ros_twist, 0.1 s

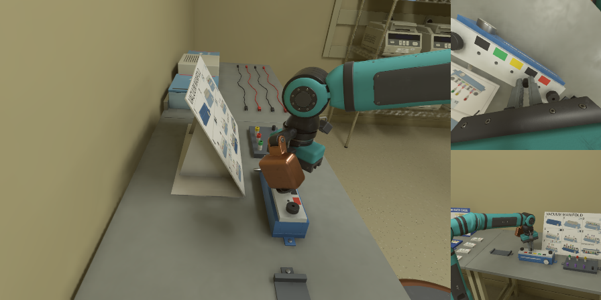R 458 -336 82, 0 0 -100, -53 85 0, 11. Base. Camera 745 104 468, -24 -82 -52, -97 25 6

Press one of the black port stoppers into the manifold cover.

twist: {linear: {x: 0.004, y: 0.001, z: -0.064}, angular: {x: 0.00, y: 0.00, z: 0.00}}
gripper: {position: 0.000}
cmd_vel: {linear: {x: 0.000, y: 0.000}, angular: {z: 0.00}}
